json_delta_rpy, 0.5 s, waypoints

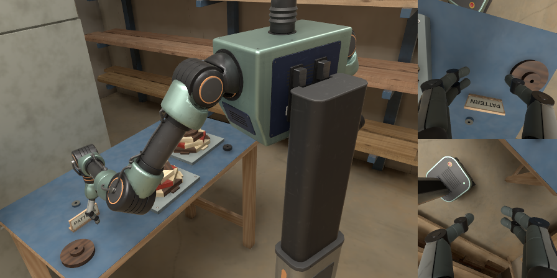R 361 -299 182, 1 0 -100, 86 -51 0, 48, tips 0 -33 146, 12 32 147, -12 32 147. L 411 465 98, -4 -3 -100, -50 87 -1, 62, tips 0 40 145, 12 -39 147, -12 -39 147. Base. Camera -544 604 883, 74 -46 -50, -55 -83 -6

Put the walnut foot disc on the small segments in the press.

{"right": {"position": {"x": 0.5, "y": 0.1, "z": -0.1}, "thumb": {"thumb_x": 0.0, "thumb_y": 0.6, "thumb_z": 0.0}, "index": {"index_x": 0.0, "index_y": 0.2, "index_z": 0.1}, "middle": {"middle_x": 0.0, "middle_y": 0.5, "middle_z": 0.0}}, "left": {"position": {"x": -35.4, "y": 128.9, "z": -22.0}, "rotation": {"roll": 1.9, "pitch": -2.7, "yaw": 6.4}, "thumb": {"thumb_x": 0.0, "thumb_y": 0.4, "thumb_z": 0.0}, "index": {"index_x": 0.0, "index_y": -0.5, "index_z": 0.0}}, "base": {"forward": 0.0, "left": 0.1, "turn_left": 0.0}}
